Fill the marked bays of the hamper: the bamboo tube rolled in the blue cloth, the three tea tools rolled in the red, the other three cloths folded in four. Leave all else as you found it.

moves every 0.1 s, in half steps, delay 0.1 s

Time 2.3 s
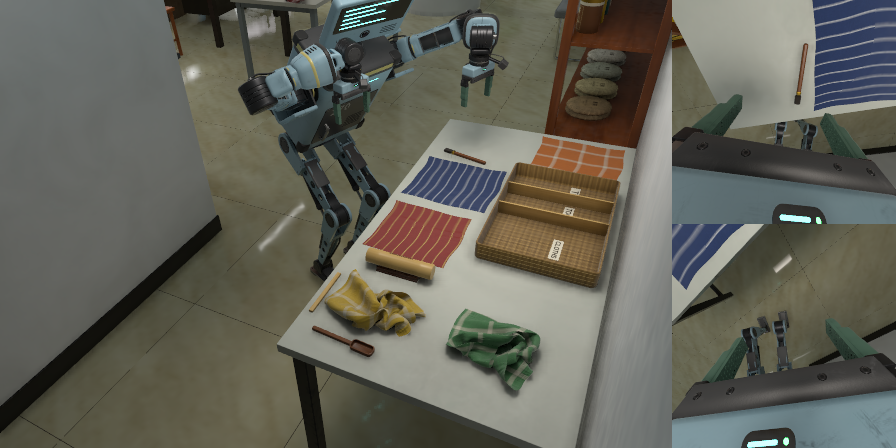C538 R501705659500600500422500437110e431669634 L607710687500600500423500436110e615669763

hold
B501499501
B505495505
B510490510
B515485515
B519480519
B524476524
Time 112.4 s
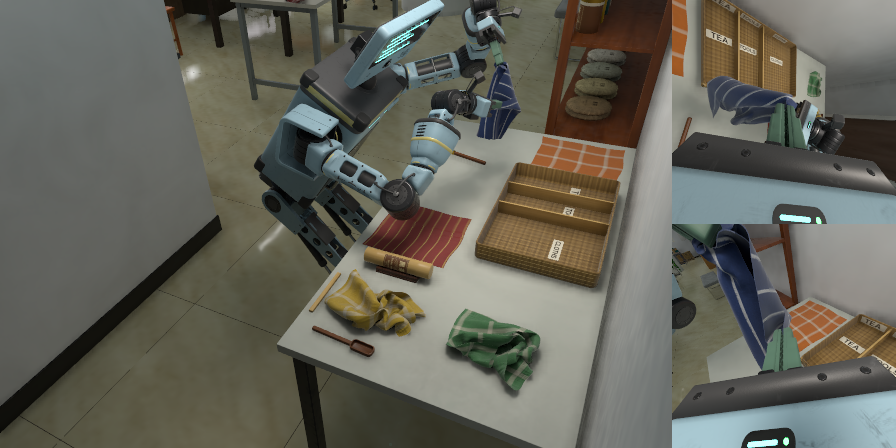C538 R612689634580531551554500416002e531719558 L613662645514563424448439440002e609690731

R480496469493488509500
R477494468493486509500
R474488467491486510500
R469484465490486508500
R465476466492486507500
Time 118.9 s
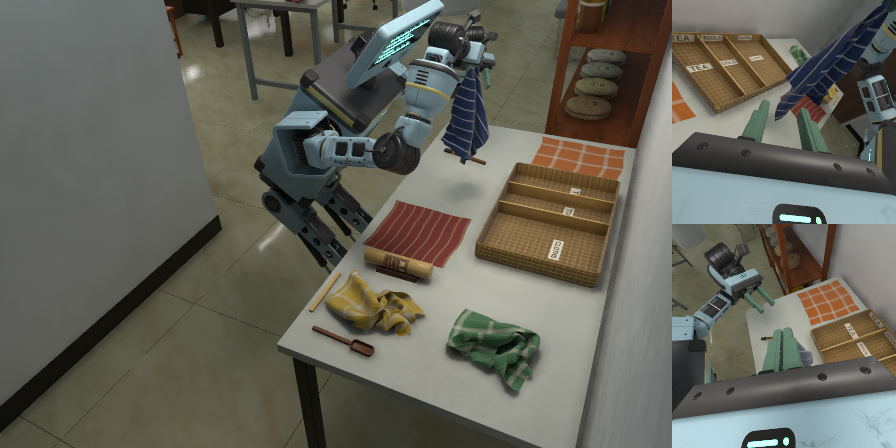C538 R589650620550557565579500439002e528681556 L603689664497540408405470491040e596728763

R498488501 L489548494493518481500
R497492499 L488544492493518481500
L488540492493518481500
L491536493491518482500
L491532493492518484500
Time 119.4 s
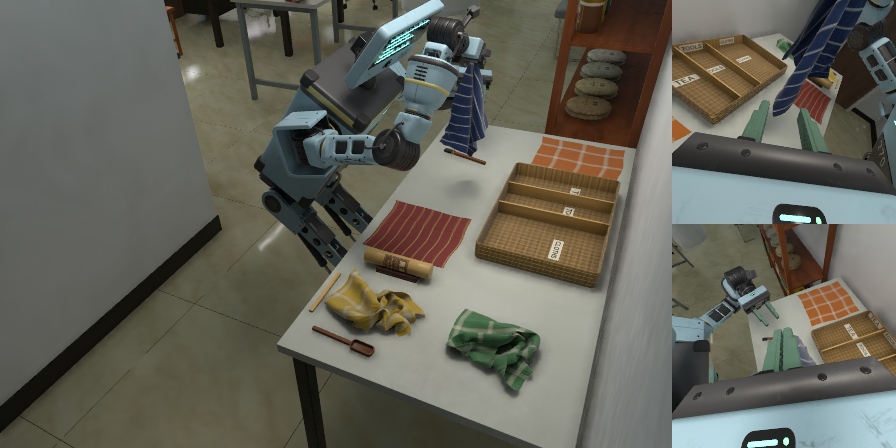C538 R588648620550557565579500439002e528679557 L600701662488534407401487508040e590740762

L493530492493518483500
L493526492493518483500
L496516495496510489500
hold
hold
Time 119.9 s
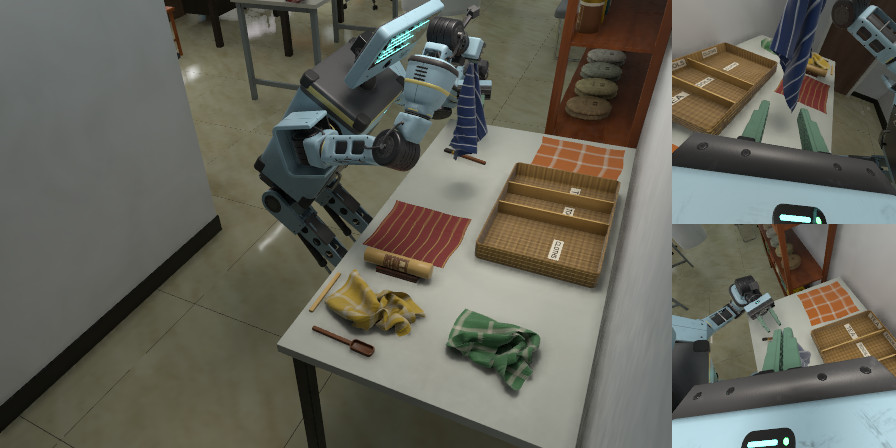C538 R588648620550557565579500439002e528679557 L599707660480531407402500522040e588746760

L500500500500500500500
hold
hold
hold
hold
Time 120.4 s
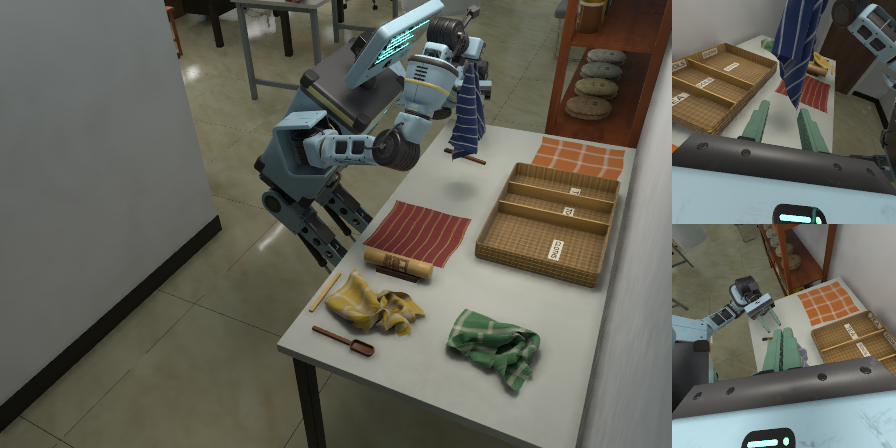C538 R588648620550557565579500439002e528679557 L599707660480531407402500522040e588746760

hold
hold
hold
hold
hold
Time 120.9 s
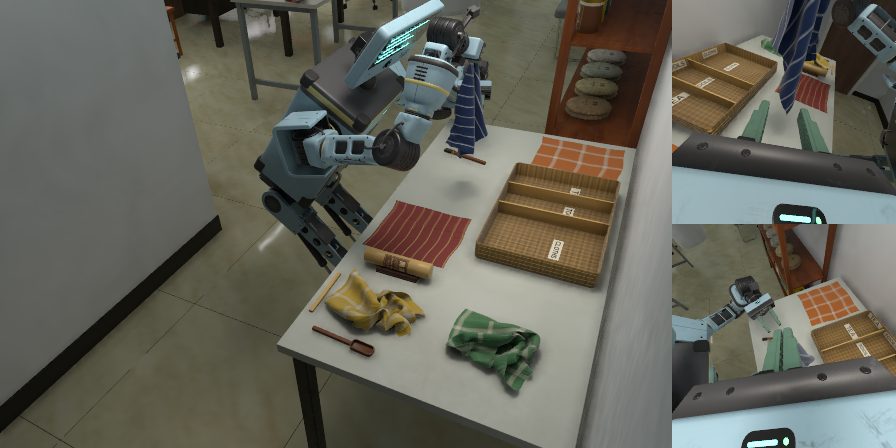C538 R588648620550557565579500439002e528679557 L599707660480531407402500522040e588746760

hold
hold
hold
hold
hold
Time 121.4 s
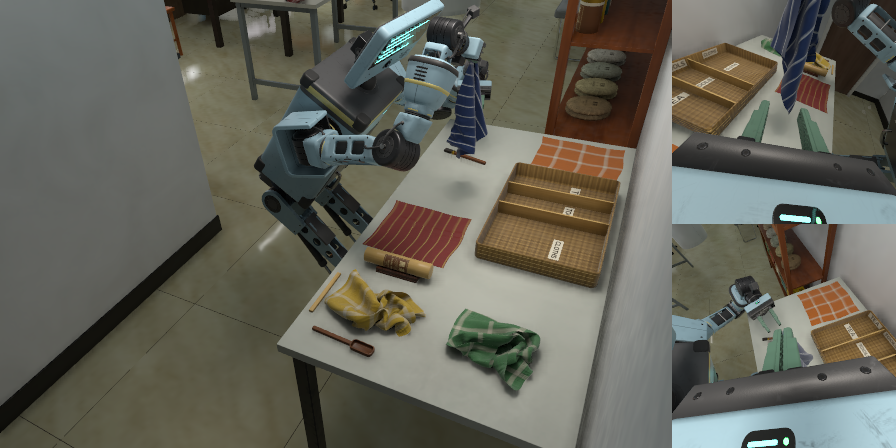C538 R588648620550557565579500439002e528679557 L599707660480531407402500522040e588746760

hold
hold
hold
hold
hold
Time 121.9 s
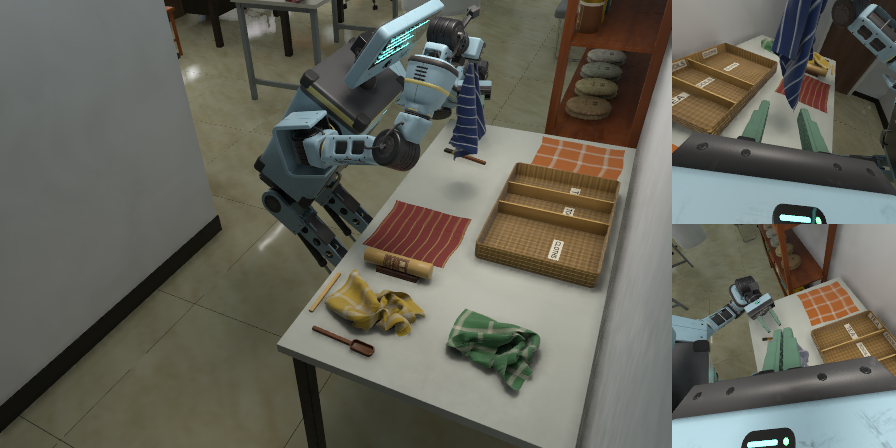C538 R588648620550557565579500439002e528679557 L599707660480531407402500522040e588746760

hold
hold
hold
hold
hold
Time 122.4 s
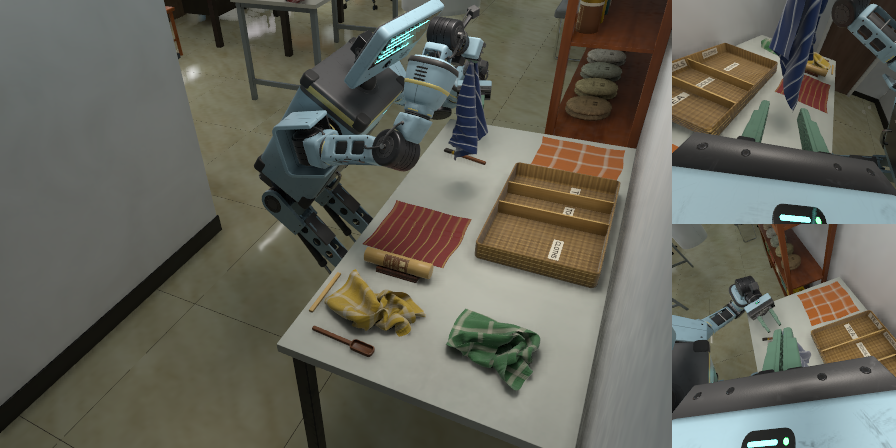C538 R588648620550557565579500439002e528679557 L599707660480531407402500522040e588746760

hold
hold
hold
hold
hold
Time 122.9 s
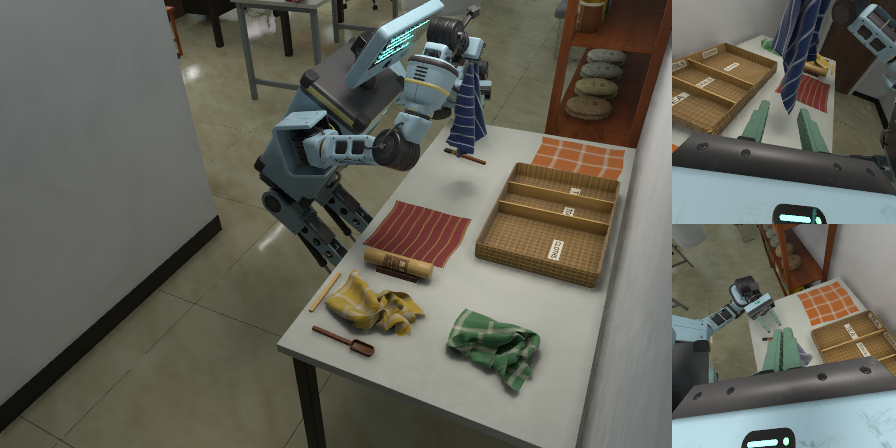C538 R588648620550557565579500439002e528679557 L599707660480531407402500522040e588746760

hold
hold
hold
hold
hold
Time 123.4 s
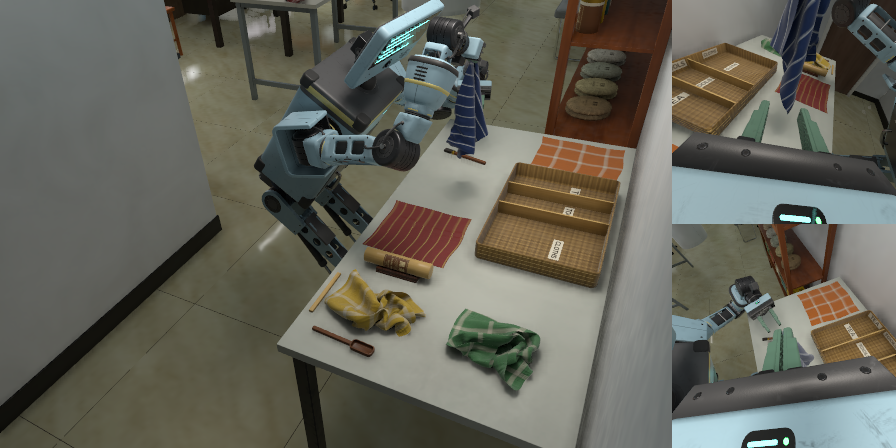C538 R588648620550557565579500439002e528679557 L599707660480531407402500522040e588746760

hold
hold
hold
hold
hold
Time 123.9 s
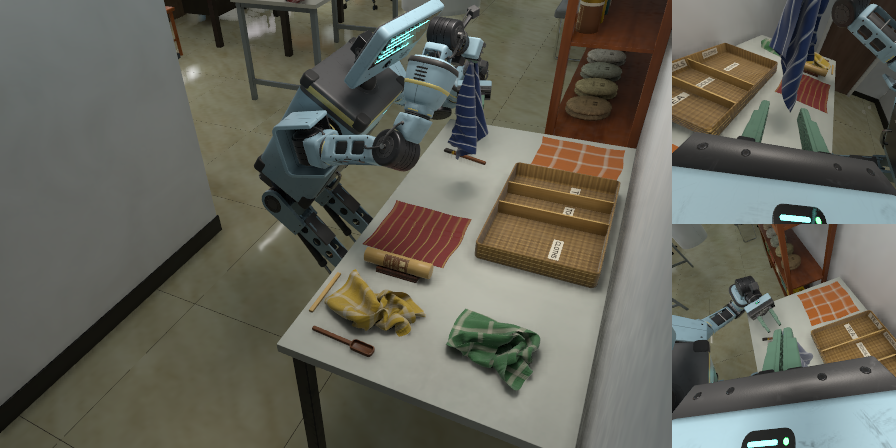C538 R588648620550557565579500439002e528679557 L599707660480531407402500522040e588746760

hold
hold
hold
hold
hold
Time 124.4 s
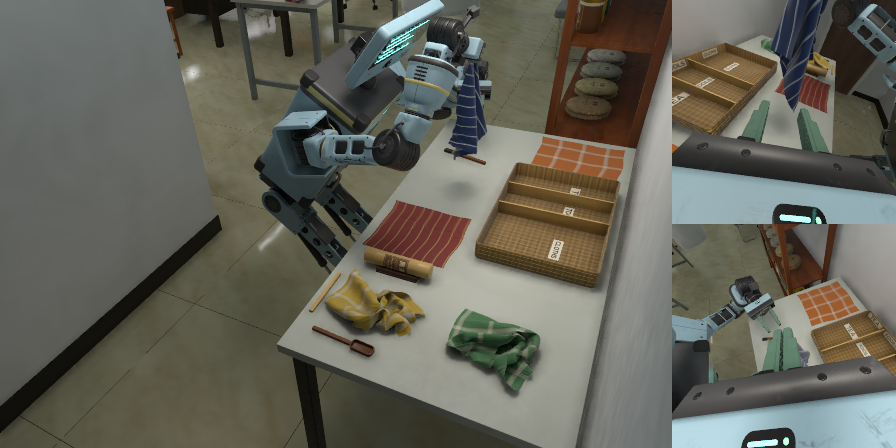C538 R588648620550557565579500439002e528679557 L599707660480531407402500522040e588746760

hold
hold
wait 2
R504500499500504500500 L503498497498498501500
R506500500500510500500 L505496492498494501497
R508500499500512500500 L506496487498494501500
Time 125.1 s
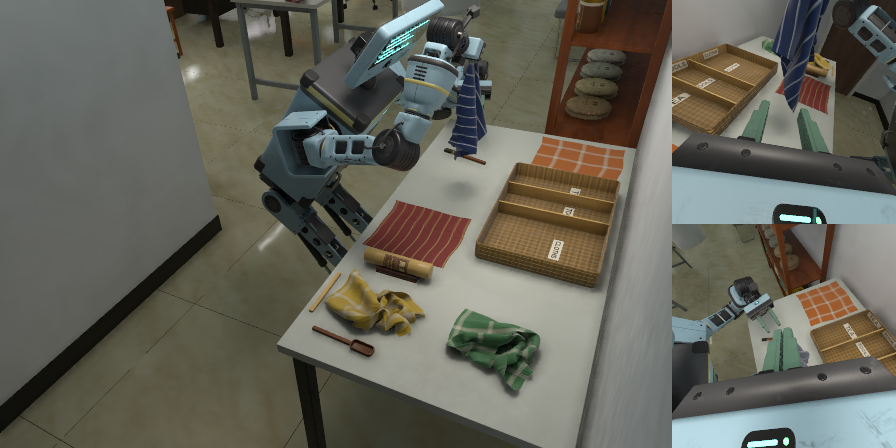C538 R589648620552557563577500436002e528679557 L599707660481530407402500520038e588746760

R507500497499512498500 L506494487496494500500
R509500496500512500500 L508494486496492500500
R509500496500512500500 L509494486497492499500
R511500496500512500500 L509492484498492501500
R513500495500512500500 L510492481496494501497
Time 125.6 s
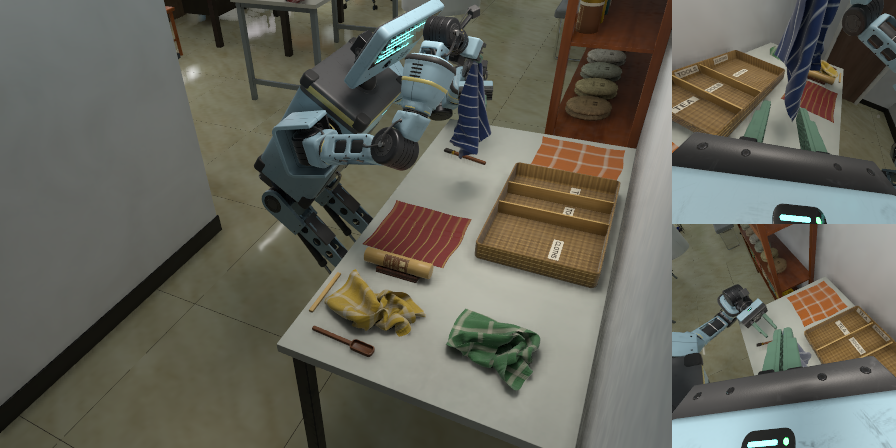C538 R592648619559557557569500428002e527678556 L601705656487528405401501513037e589746758

R513500495500510500500e495492498 L512492480496494500500
R514500497500512500500e492490497 L511490479496492500500
R517502493500512500500 L512492476496492501500
R521502492500512500500 L513490473496494501500
R524504491500512500500 L517492472496494501500
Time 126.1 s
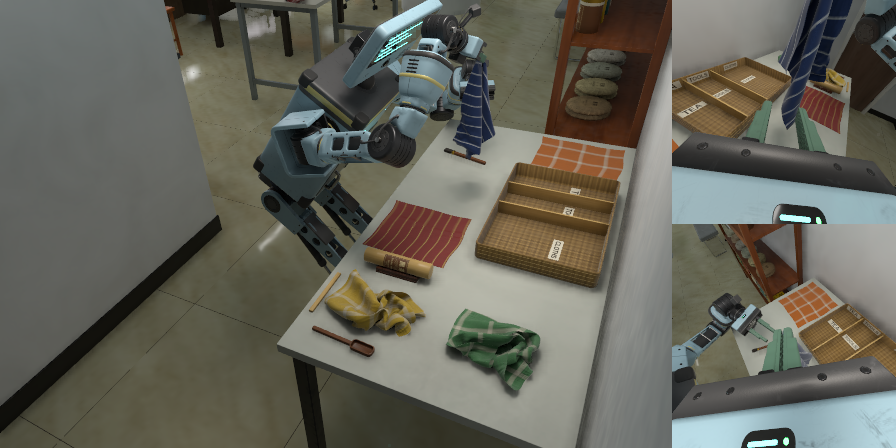C538 R594647619565557550562499421002e526676557 L603702651494525403400501506034e591745755

R526504490500512500500 L519492471496494501496
R507504497501496502500 L509506496501500502500 B500500500
R501504502 L509504496
hold
hold
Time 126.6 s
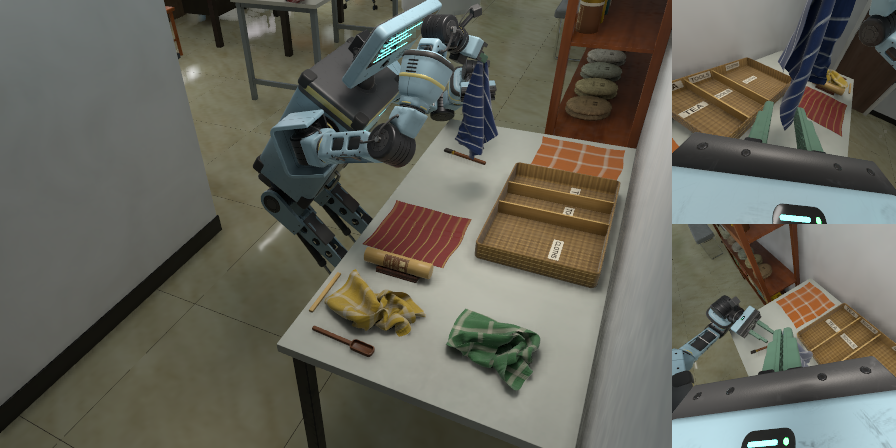C538 R594647618565557550561499421002e526676557 L604703651495525403400501506030e591745754

hold
L508504499e500494506
Le501488514
Le501482519
hold
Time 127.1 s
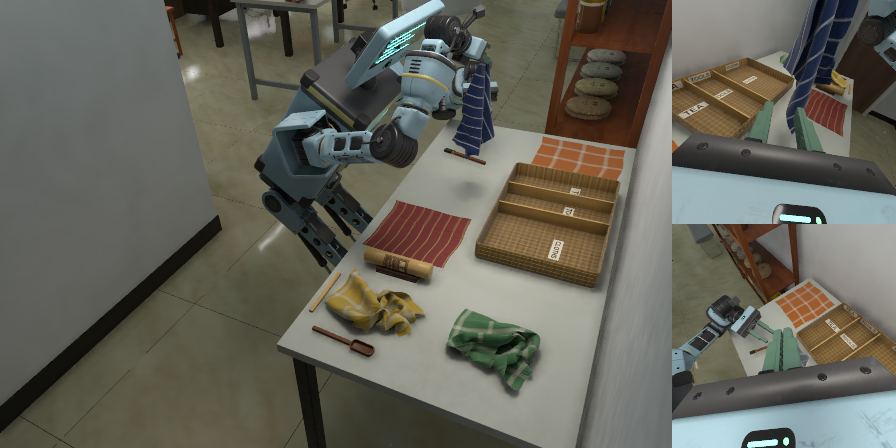C538 R596648618565558550561500421002e526676557 L606704650494525403400500506030e592743756

hold
hold
hold
hold
hold
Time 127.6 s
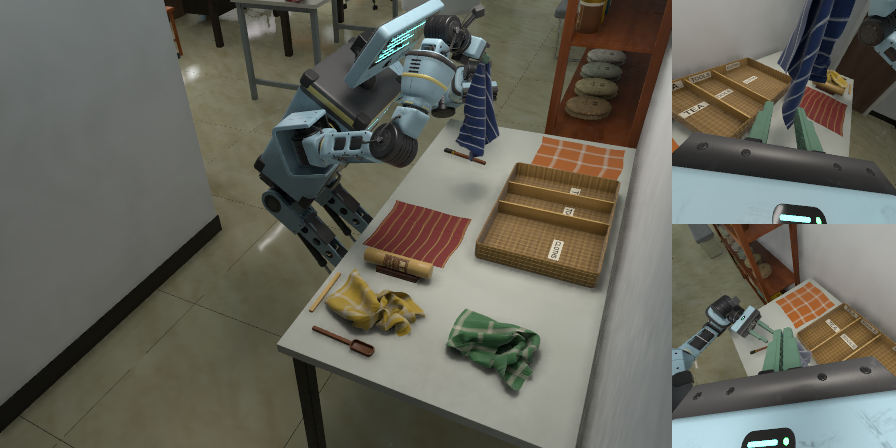C538 R596648618565558550561500421002e526676557 L605703651494525403400500506030e591743757

hold
hold
hold
hold
hold
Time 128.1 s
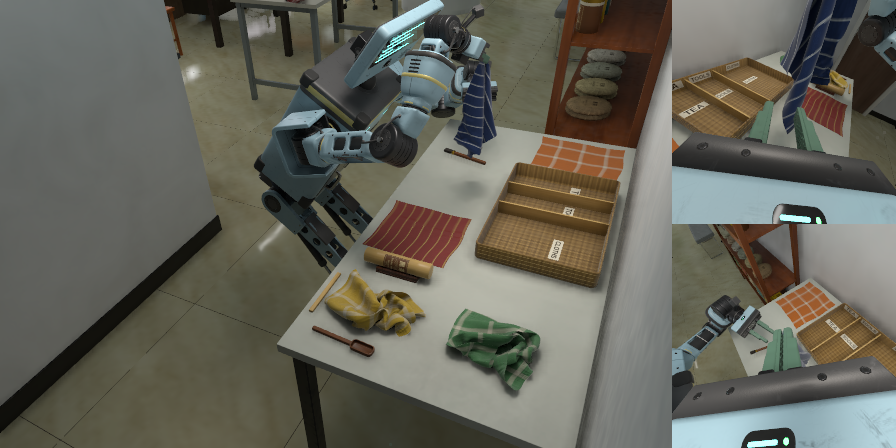C538 R596648618565558550561500421002e526676557 L605703651494525403400500506030e591743757

hold
hold
hold
hold
hold
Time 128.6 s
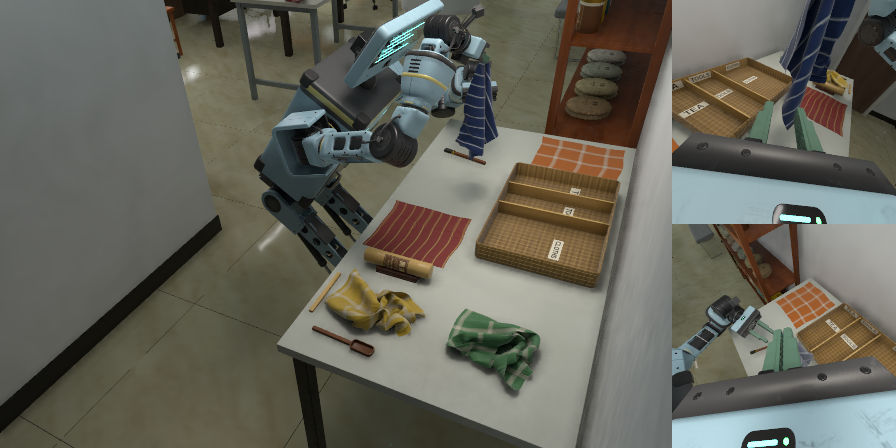C538 R596648618565558550561500421002e526676557 L605703651494525403400500506030e591743757

hold
hold
hold
hold
hold
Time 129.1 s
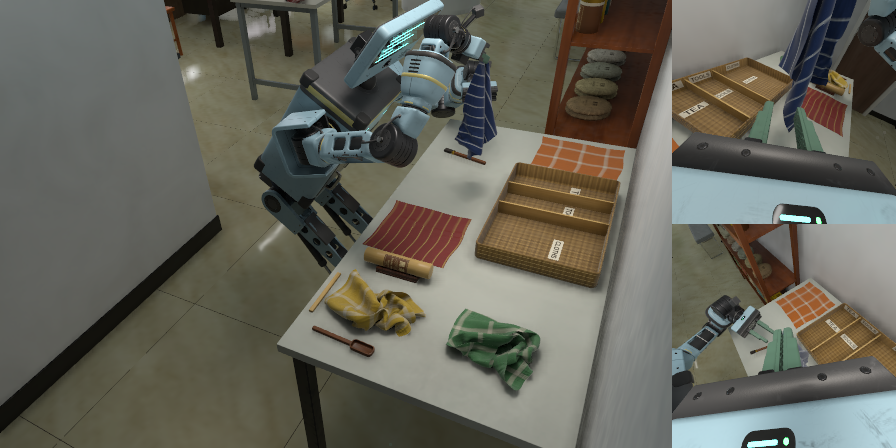C538 R596648618565558550561500421002e526676557 L605703651494525403400500506030e591743757

hold
hold
hold
hold
hold
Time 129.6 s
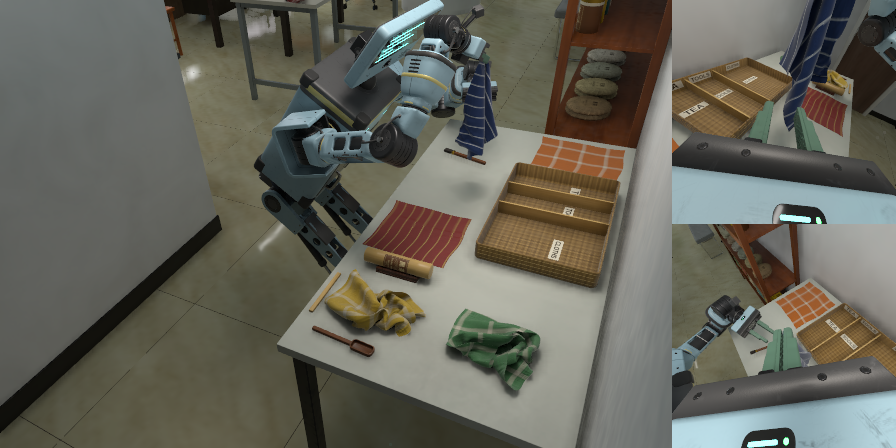C538 R596648618565558550561500421002e526676557 L605703651494525403400500506030e591743757

hold
hold
hold
hold
hold
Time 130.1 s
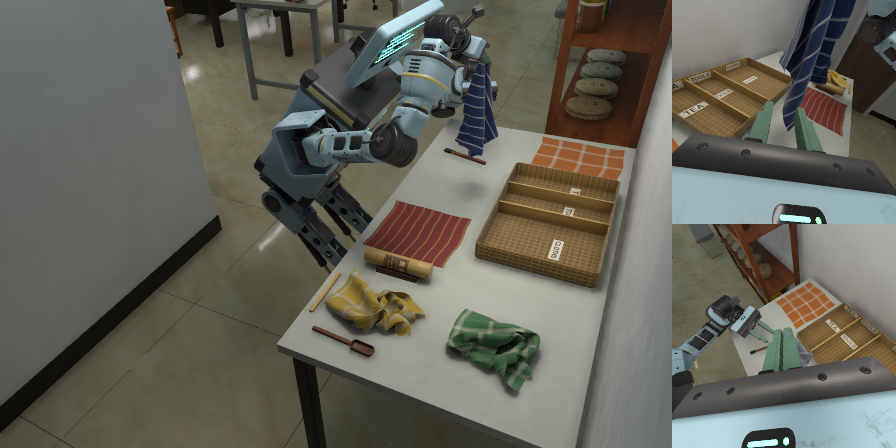C538 R596648618565558550561500421002e526676557 L605703651494525403400500506030e591743757

hold
hold
hold
hold
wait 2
Le502488510
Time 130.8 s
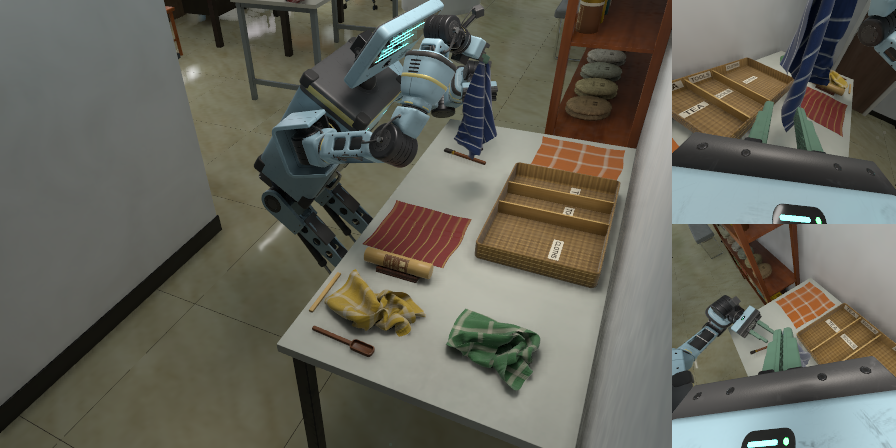C538 R596648618565558550561500421002e526676557 L605703651494525403400500506030e591743757

Le502466532
Le503446546
Le502440549
Le501442542
Le499442537
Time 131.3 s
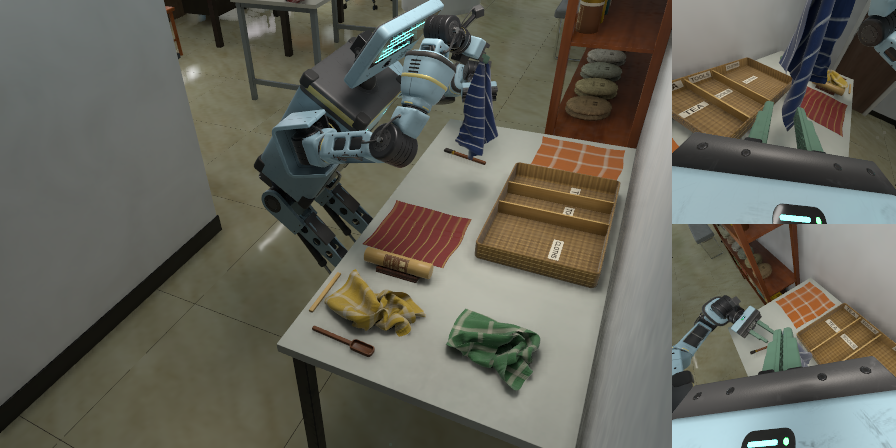C538 R596648618565558550561500421002e526676557 L605703651494525403400500506030e592730767

Le499446530
Le498448527
Le498452522
Le498456516
Le497460514
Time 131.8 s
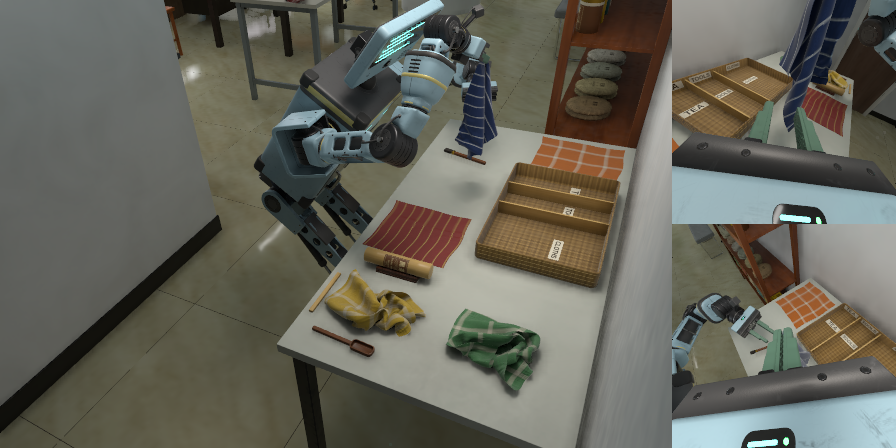C538 R596648618565558550561500421002e526676557 L605703651494525403400500506030e591717774

Le497460514
Le497464510
Le496468512
L500498500
hold
